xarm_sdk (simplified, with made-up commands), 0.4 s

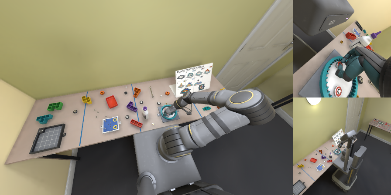R 276 -87 26, 0 0 -100, 3 100 0, 3, tips 15 28 90, 15 50 92, 6 37 62. Base. Camera 9 142 716, 55 -13 -82, -23 -97 0
arm.set_servo_cartesian([276.3, -86.8, 26.2, -179.8, 0.0, 178.1])
arm.set_gripper_position(31)
arm.move_thumb(14.7, 28.0, 90.2)
arm.move_index(15.0, 50.5, 91.7)
arm.move_middle(5.7, 36.5, 62.3)
base.move(0.0, 0.0, 0.0)

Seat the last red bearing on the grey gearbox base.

arm.set_servo_cartesian([276.1, -87.0, 13.2, -179.8, 0.0, 178.0])
arm.set_gripper_position(32)
arm.move_thumb(14.7, 27.9, 91.0)
arm.move_index(14.8, 50.7, 91.8)
arm.move_middle(5.6, 36.6, 62.4)
base.move(0.1, -0.1, 0.0)
